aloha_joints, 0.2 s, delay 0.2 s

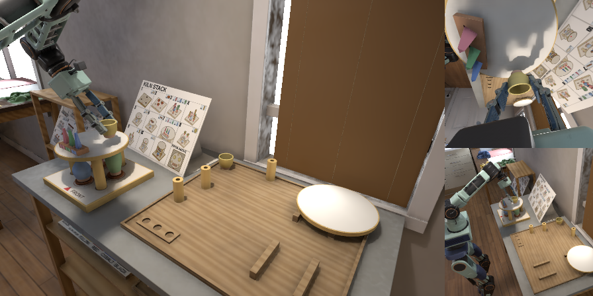R joints -6 61 60 90 -78 93 -33, 507 240 217, 28 -50 -82, 88 48 1, 54. Torso joints 426. Base. Camera 52 -542 539, 73 52 -44, 59 -81 2
[-0.113, 1.063, 1.050, 1.569, -1.370, 1.623, -0.577, 0.39, 0.426, 0.000, 0.000, 0.000]

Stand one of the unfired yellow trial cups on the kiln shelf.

[-0.118, 1.069, 1.045, 1.565, -1.372, 1.622, -0.575, 0.27, 0.426, 0.000, 0.000, 0.000]
